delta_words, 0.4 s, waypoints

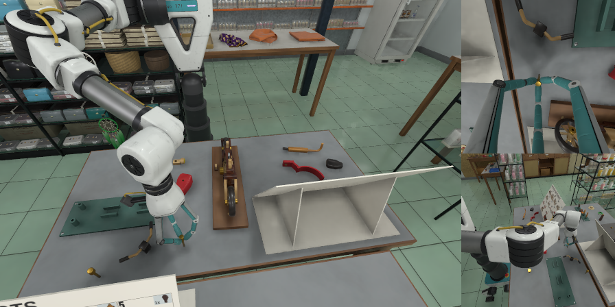R -134 556 245, 8 99 -11, 41 7 91, 8, tips 0 -10 199, 10 6 200, -9 6 200. Base. Camera 1411, 0 69 72, 100 0 0

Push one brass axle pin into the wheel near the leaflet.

R up 31 close 8t500513495i487490494m515489493
